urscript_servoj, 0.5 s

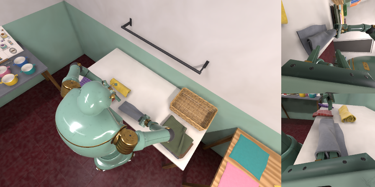R joints 64 32 -133 77 23 45 167, 341 -78 40, 0 92 -39, 96 11 27, 10. L joints 61 54 -116 93 -8 43 91, 330 143 109, 1 -93 -36, -42 -33 84, 52. Torso joints 427. Base. Camera -58 -362 1288, 42 29 -86, 64 -76 6
servoj([1.1158, 0.5662, -2.3173, 1.3515, 0.3947, 0.7822, 2.9100]) # right
rq_move(233) # right
servoj([1.0718, 0.9393, -2.0197, 1.6202, -0.1360, 0.7432, 1.5822]) # left
rq_move(135) # left
set_torso([0.427])
set_base([0.000, 0.000, 0.0000])

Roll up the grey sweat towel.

servoj([1.1171, 0.5648, -2.3198, 1.3505, 0.3946, 0.7840, 2.9148]) # right
rq_move(242) # right
servoj([0.8870, 0.9737, -1.7522, 1.6176, -0.4095, 0.7572, 0.7337]) # left
rq_move(112) # left
